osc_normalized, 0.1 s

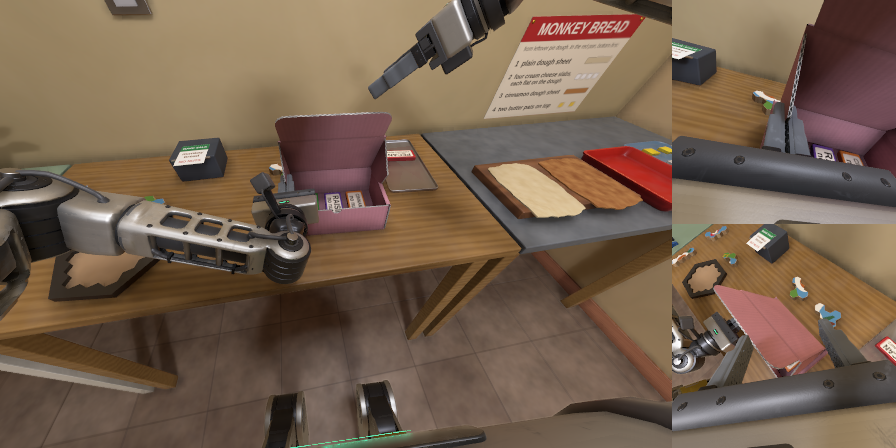R 524 -133 1100, 37 65 -66, 87 -49 1, 79. L 515 55 917, 99 5 -9, 6 -100 3, 2. Base. Head -6 48. Camera 118 -8 1213, 66 -7 -74, -11 -99 0

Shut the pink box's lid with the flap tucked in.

[0.062, 0.025, -0.008, -0.012, 0.011, 0.116, -0.44, 0.000, 0.000, 0.000, 0.000, 0.000, 0.000, 1.00, 0.000, 0.000, 0.000, 0.000, 0.000]
